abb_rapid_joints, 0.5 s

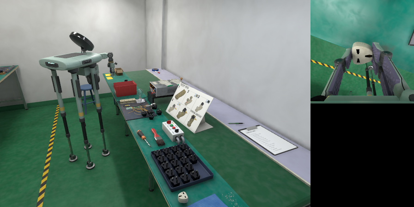R joints -71 112 68 120 60 96 -35, 593 28 127, 1 1 -100, -34 -94 -1, 40. Torso joints 506. Base. Camera -1295 -1529 781, 82 40 -41, 44 -90 0
MoveAbsJ [-71.4,112.5,67.9,120.2,60.1,96.1,-34.8], vmax, fine, tool0;
g_MoveTo 40.2;
Set_torso [506.2];
Set_base [0.0,0.0,0.0];

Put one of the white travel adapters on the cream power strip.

MoveAbsJ [-60.3,112.2,52.0,130.5,48.1,100.7,-17.5], vmax, fine, tool0;
g_MoveTo 31.2;
